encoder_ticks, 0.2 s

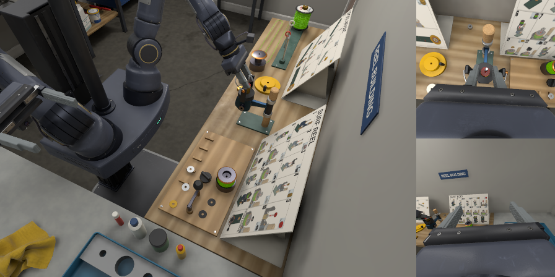R joints 15 -73 -20 136 32 46 114, 215 -309 413, 99 13 -7, 13 -99 -2, 110. L joints 50 8 53 125 115 -25 48, 462 246 185, 60 -1 -80, -1 -100 0, 30. Torso joints 493. Base. Camera 624 -494 802, -24 57 -79, 91 41 2
2213,1223,1817,3590,2411,2574,3345,110,2612,2136,2653,3469,3360,1764,2597,30,493,0,0,2048

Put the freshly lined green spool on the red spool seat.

2213,1222,1815,3590,2410,2575,3344,110,2641,2094,2674,3476,3449,1776,2524,36,493,0,0,2048
